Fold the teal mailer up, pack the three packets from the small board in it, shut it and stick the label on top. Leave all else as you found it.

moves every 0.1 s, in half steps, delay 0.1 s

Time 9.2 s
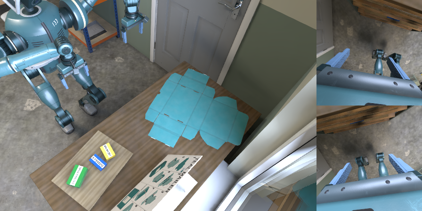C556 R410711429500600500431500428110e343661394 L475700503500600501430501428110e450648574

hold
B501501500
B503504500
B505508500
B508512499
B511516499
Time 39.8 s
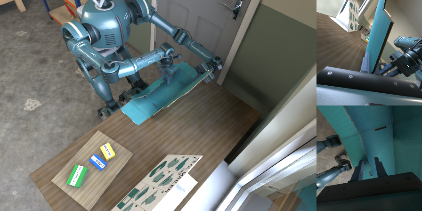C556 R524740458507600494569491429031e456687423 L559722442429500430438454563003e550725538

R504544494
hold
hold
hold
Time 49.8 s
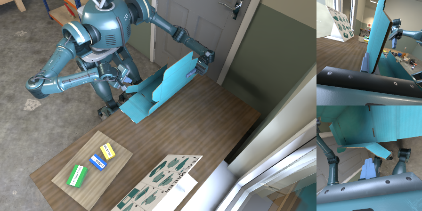C556 R473728445543579544445562444000e376696406 L549719452428501430430500572002e549732554

R494562508e490512506 L492506508
R494566506500502500500e490508506
R500554488e494512504
R509538466
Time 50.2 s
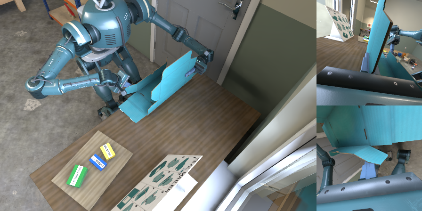C556 R472739445544578544445562444000e374698407 L547719453429501430430500571003e549732555

R518534447
R524512441 L500506498
R532500447
R546500458
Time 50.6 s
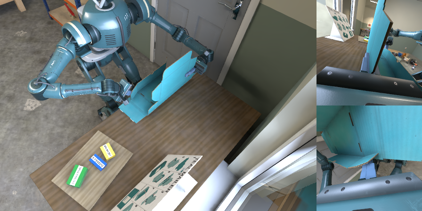C556 R477743434543579544445562444000e378700406 L548719453429501430430500571003e549733555

R559500476
R566500497
R563500519e563500489
R555500536
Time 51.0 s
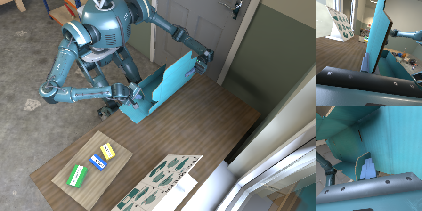C556 R490743433543579544445562444000e392702403 L548719453429501430430500571003e549733555

R540500550
R526500559
R510498554
R500496542
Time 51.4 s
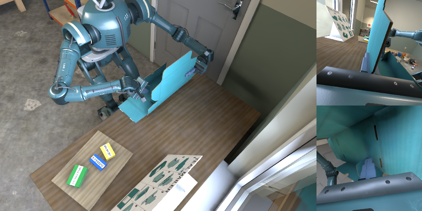C556 R496743444543579544444562444000e399702402 L548719453428501430430500572003e549733555

R489482516
R480466489
R471450471
R465440465500500500500
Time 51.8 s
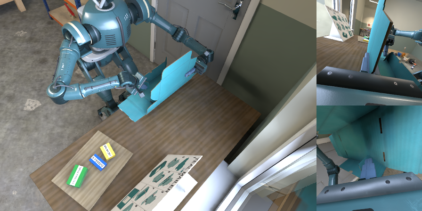C556 R492736443544579544444562444000e395700402 L548719453428501430430500572002e549733555

R470442449498504496500
R481454433496508490500
R494476414495514484500
R504494398493518478500
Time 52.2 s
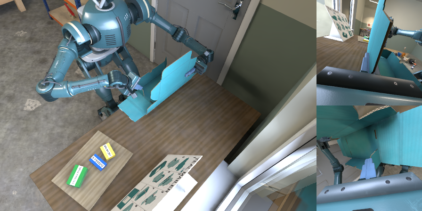C556 R488726429552576538446564446000e385697403 L548719453428501430430500572002e549733555

R510502392491520476500e460502510
R514504395491522476500e470500509
R526514409493516482500
R537528427494510488500
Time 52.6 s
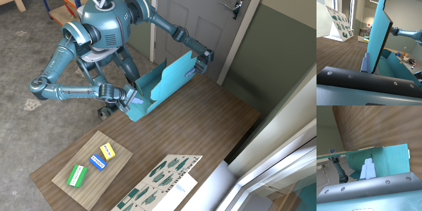C556 R491728406569568526450570449000e380698405 L547719453428501430430500572002e549732555

R548540448
R552546464
R552550492
R545548518
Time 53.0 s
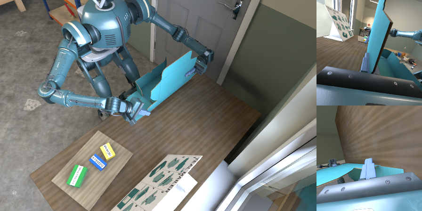C556 R502737399571566524451571449000e390703403 L548719453428501430430500572002e549732555

R522536537500502500500
R496522544
R474510549
R466502553
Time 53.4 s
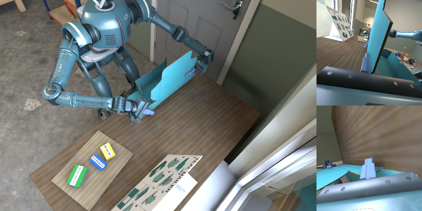C556 R502743408571566523450571450000e389705404 L548719453428501430430500572002e549732555

R475496561e472486503
R491496568
R513496567
R532498559
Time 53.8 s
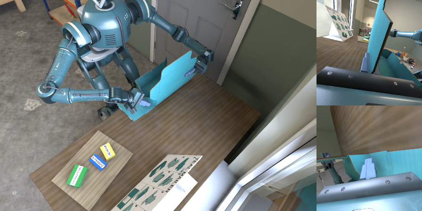C556 R500742421571566523450571450000e386703404 L547719453428501431431500572003e549732554

R550500546
R561502531
R557504514
R546504502
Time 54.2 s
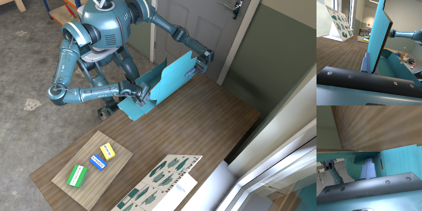C556 R512742428571566523450571450000e399706403 L548719453428501430430500572003e549732555

R526502499
hold
hold
R486488493
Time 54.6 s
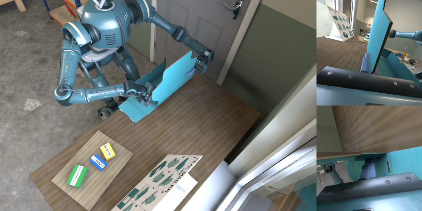C556 R515742428571566523450571450000e402706403 L548719453429501430430500571003e549732555

R472474489
R459460484e454472496
R449452482
R443450478
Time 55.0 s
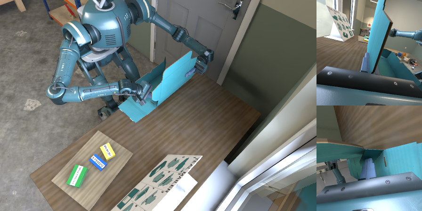C556 R506734425571566523450571450000e393701403 L548719453429501430430500571003e549733555

R441454476502498502500
R441466472504490512500
R439476469507482520500
R439482467509478524500
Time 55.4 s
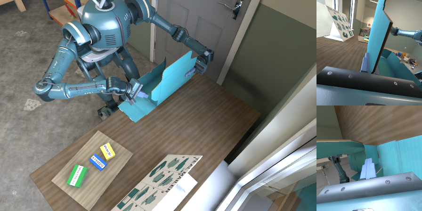C556 R493726419564571529448568448000e383697404 L548719453429501430430500571003e549733555

R439486465509478526500
R439494463509480524500
R442504462507482522500
R444522454501490514500
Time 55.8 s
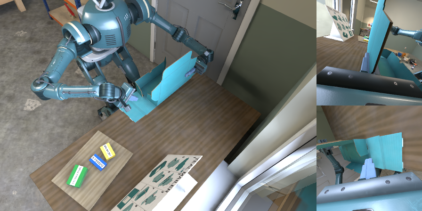C556 R480725411546578542445562444000e382695404 L548719453429501430430500571002e549733555

R446538448498496508500e470500509
R448546448496500506500e472502509
R456544454496500506500e474502509
R467536467
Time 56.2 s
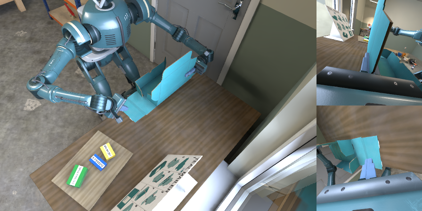C556 R468733401541581541443558442000e376696406 L548719453429501430430500572002e549732555

R479526477498500502500
R490528490 L506504504496500504500
R500532498 L510502510490500510500
R504532502 L513502513488500511500
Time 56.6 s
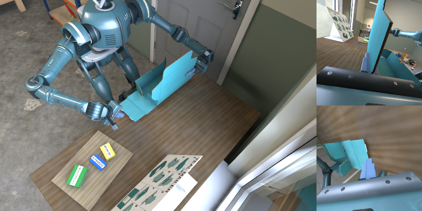C556 R466740398541582541443558442000e375697407 L548719454428496430430500572003e548734555

R504528504 L514504511490500510500
R512518510 L510508508494500508500
R521510519
R525508525
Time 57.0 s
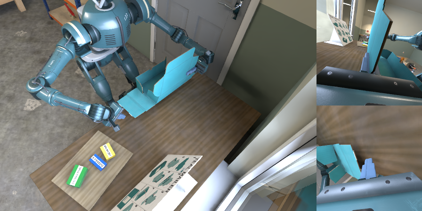C556 R468744400541582541442558442000e376699406 L549718455428490431430501572003e547735555

R525508525
R525506523
R521504519 L506512502
R513492513 L500514498504500496500
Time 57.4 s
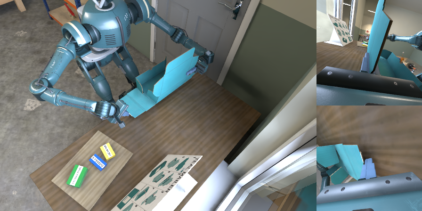C556 R473746405541582540442557442000e379700406 L550718455429491431430500572003e547735555

R510480508 L494514492508500492500
R506484504 L490510490508500490500
R502492502 L490508492508500490500
R504480504 L494506494506500494500
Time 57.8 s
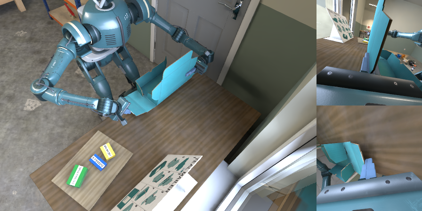C556 R474743406541582540442557442000e380699405 L548719454428499430430500572003e548733555

R511462512
R517448517
R519442519e518476493
R523442523492502502500e520472493 Le506492504
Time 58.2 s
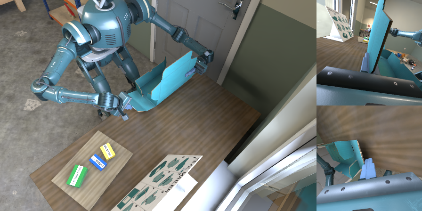C556 R477732409541582540442557442000e382696404 L548719453428500430430499572003e548733555

R527448529482504505500
R531456531476506509500
R533464533474508511500
R535470535472506511500
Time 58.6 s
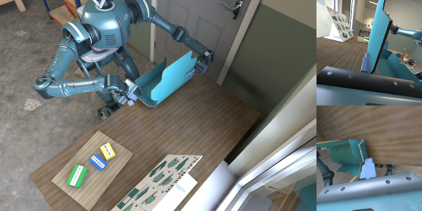C556 R483722416537590524436543436000e390690402 L548719453428500430430499572003e549732555

R536474538470504511500
R538482542470504509500
R540488542470504509500
R535492535474504507500
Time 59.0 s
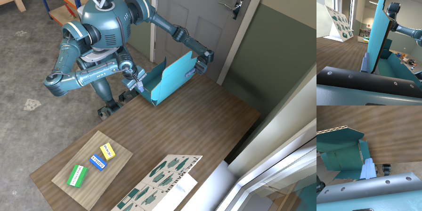C556 R492718424530595500432522430000e406683402 L548719453428500430430499572003e549732555

R525496527482502503500
R513500515490502502500
hold
hold
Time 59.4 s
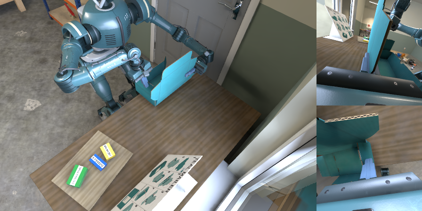C556 R495717428528595490430514430000e413680403 L548719453428500430430499572003e549732555

hold
hold
R500504512498502492514 L496504504
R499510524495504484529 L492504508
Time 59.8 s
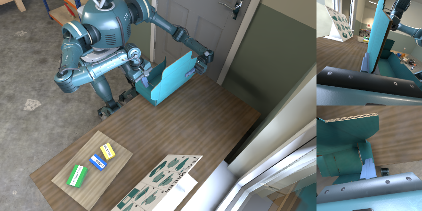C556 R495717429530595490430515430000e412680403 L547719453428500430430500572003e549733555

R501514520493504482500 L490504510
R508518508493504484534 L490504510
R512520502495504486500e492508498
R512524500499502486530e488512498
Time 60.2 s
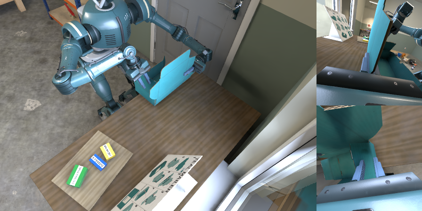C556 R496721432542589484430520432035e410682402 L546719455429500430430500571003e548733558

R516530501505502480500
R520538501509504476507
R522540501497504486500
R522542499480504499496
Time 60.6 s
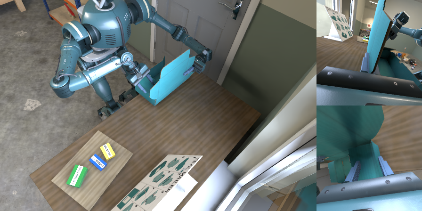C556 R500728432554583484432531433051e407689402 L546719455429500430430500571003e548733558

R520538497470504509500
R512534491467504513490
R507538486471502515500
R505544486477500515488
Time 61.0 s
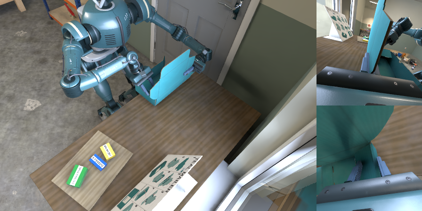C556 R502734430547581464429511430040e418688403 L546719456429500430430500571003e549733558

R497546484485500513500
R489550480494502510490e502512500
R485554477498502510490e494514500
R485554475500502512490e492516498
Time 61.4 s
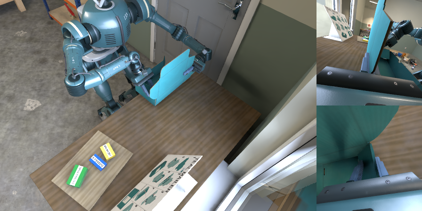C556 R502735430547578459430505429035e419688403 L545719456429501430430500571003e548733558

R487550477499504514490e500512500
R487546479499504516490
R487542479499504516490
R487540479
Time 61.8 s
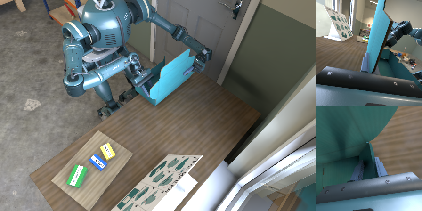C556 R502735429547578460430505428033e418688403 L546719456429501430430500571003e549733558

R487538479
R487536479
R487534481
R489532482498506512500
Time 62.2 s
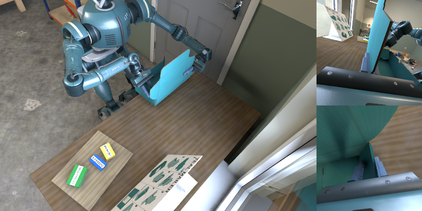C556 R502736429546579460430504428032e418688403 L545719455429501430430500571003e549733558

hold
hold
hold
hold
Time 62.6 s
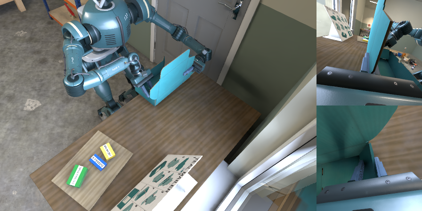C556 R502736429546579459430504429032e419688403 L545719455429501430430500571003e549733558

R489532484498504510505
R489534484
R489536484
R491542484
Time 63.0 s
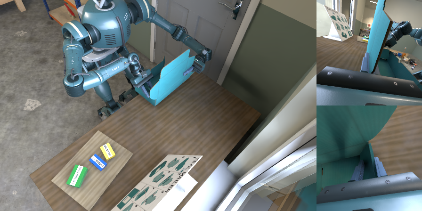C556 R501736429547579459430504428031e418688403 L545719455429501430430500571003e548733558

R491546484500504512504
R489544484
R489540486500504512490
R489536486
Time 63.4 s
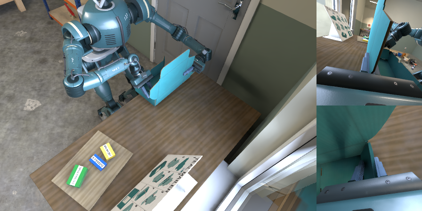C556 R502737429547579459430504429029e418689403 L545719455429501430430500571003e548733558

R489532486500504512490
R491528486500504512490
R491526486500504512490
R491522488
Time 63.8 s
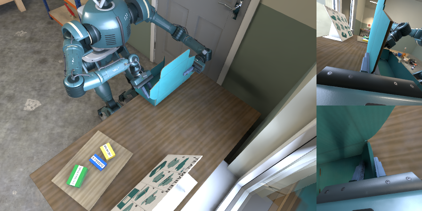C556 R501738428545579459430503429027e419689403 L545719455429501430430500571003e549733558

R491520488
hold
R491518488
hold
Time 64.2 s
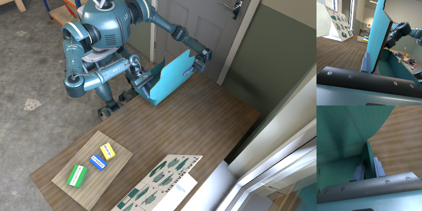C556 R501738428544580459430503429027e419689403 L545719455429501430430500571003e549733558

hold
R492516490498504506490
hold
R492514490
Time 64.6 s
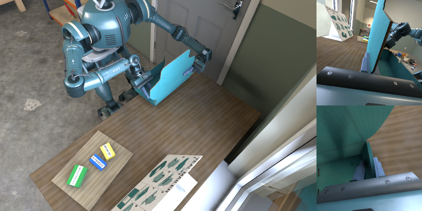C556 R501738428544580459430503429025e419689403 L545719455429501430430500571003e549733558

hold
hold
R494512490498504506490
hold
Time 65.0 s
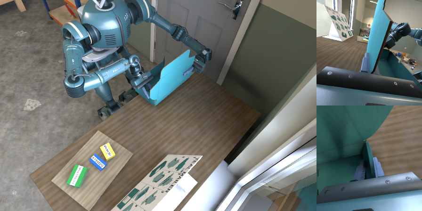C556 R501739428544580459430502429023e419689403 L545719455429501430430500571003e549733558

R494512492
hold
R494510492498502504490
hold
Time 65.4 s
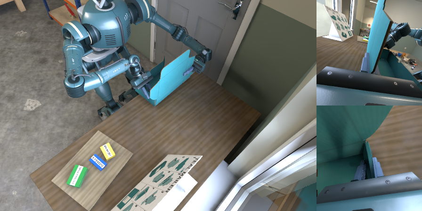C556 R501739428544580459430502429020e418689403 L545719455429501430430500571003e549733558

R496508494500504504490
R496508494500504504490
R496508494498502504491
hold
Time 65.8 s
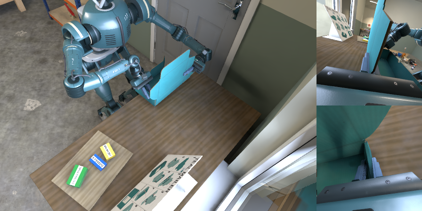C556 R500739427543580459429502429017e418689403 L545719455429501430430500571003e549733558

hold
R498508496498502504508
R498508496498502504510
R498510496
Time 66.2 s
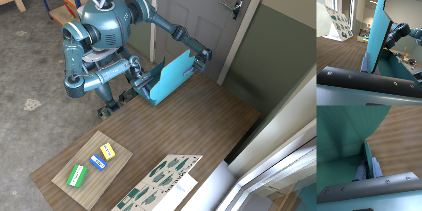C556 R500740427542581459429501429027e419689403 L545719455429501430430500571003e549733558

R498510496500502502500
R498512496
R498514496
R498512496
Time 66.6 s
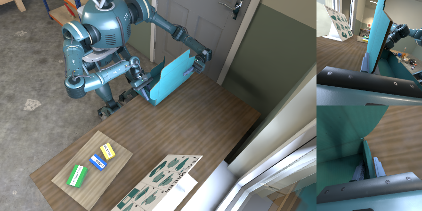C556 R500742427542581459429501430027e419691403 L545719455429501430430500571003e549733558

R498508498498502502494
R498502498
R500496498500500502490
R500492498
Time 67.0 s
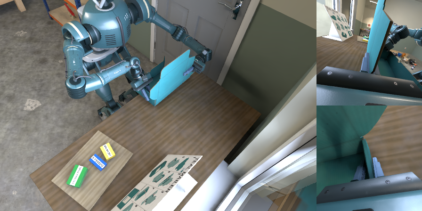C556 R500742427541581458429500430017e419691403 L545719455429500430430500571003e548733558

R498492498500500500491
R498494498
R502494500500500500494
R502492498498500500494
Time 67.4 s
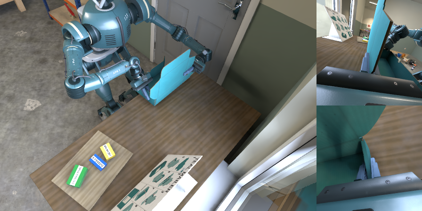C556 R500741427541581458429500430009e419690403 L546719455429499430430500571003e548734558

R504492500498500498495
R502494500500502498495
hold
hold
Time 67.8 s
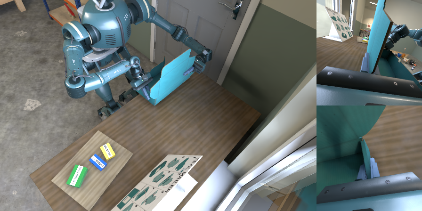C556 R500741427540581458429499430009e419690403 L546719455429499430430500571003e548734558

hold
hold
R504512500502500496509
R504526500
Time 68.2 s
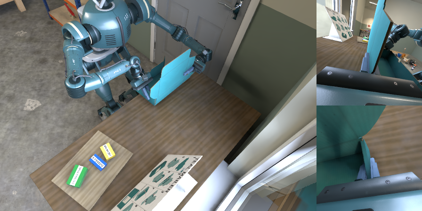C556 R500742427541581458429500429010e419691403 L546719455429501430430500571003e549733558

R500532500500502498509e502508500
R500532502500502502509e508508502
R498536502
R498542502
